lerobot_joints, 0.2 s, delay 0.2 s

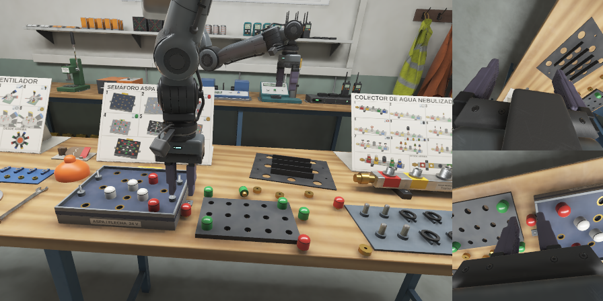R joints -1 96 -105 115 18 -18 13, -42 -500 109, 1 0 -100, -94 35 -1, 31. L joints 24 -11 -39 89 16 -115 25, 460 -51 271, 0 0 -100, 0 -100 0, 94. Torso joints 689. Base. Camera -104 -979 399, 30 88 -38, 95 -30 4
{"right_j1.pos": -1.4, "right_j2.pos": 96.3, "right_j3.pos": -105.4, "right_j4.pos": 115.2, "right_j5.pos": 18.0, "right_j6.pos": -17.7, "right_j7.pos": 12.8, "right_grip.pos": 33, "left_j1.pos": 23.7, "left_j2.pos": -11.2, "left_j3.pos": -39.0, "left_j4.pos": 88.7, "left_j5.pos": 15.9, "left_j6.pos": -114.8, "left_j7.pos": 25.4, "left_grip.pos": 100, "t1.pos": 688.8, "forward.pos": 0.0, "left.pos": 0.0, "turn_left.pos": 0.0}

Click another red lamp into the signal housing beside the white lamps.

{"right_j1.pos": 5.2, "right_j2.pos": 100.1, "right_j3.pos": -93.8, "right_j4.pos": 110.5, "right_j5.pos": -1.2, "right_j6.pos": -10.4, "right_j7.pos": 19.8, "right_grip.pos": 44, "left_j1.pos": 23.7, "left_j2.pos": -11.2, "left_j3.pos": -39.0, "left_j4.pos": 88.7, "left_j5.pos": 15.9, "left_j6.pos": -114.8, "left_j7.pos": 25.3, "left_grip.pos": 100, "t1.pos": 688.8, "forward.pos": -0.2, "left.pos": 0.1, "turn_left.pos": 0.0}
